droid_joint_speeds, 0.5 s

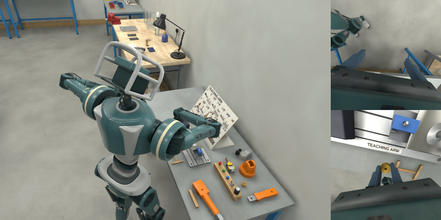R joints 72 16 -101 83 74 -72 -97, 449 -31 854, 1 1 -100, -21 -98 -1, 25. L joints 70 85 -96 129 72 -71 2, 300 344 930, 0 0 -100, 71 70 0, 110. Torso joints 484. Base. Camera -530 -558 1956, 66 43 -62, 57 -82 5

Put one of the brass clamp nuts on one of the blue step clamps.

[0.18, 0.18, 0.07, -0.14, 0.22, -0.07, -1.34, 1.00, 0.00, 0.00, 0.00, 0.00, 0.00, 0.00, 0.00, 0.00, 0.000, 0.000, 0.000, 0.000]
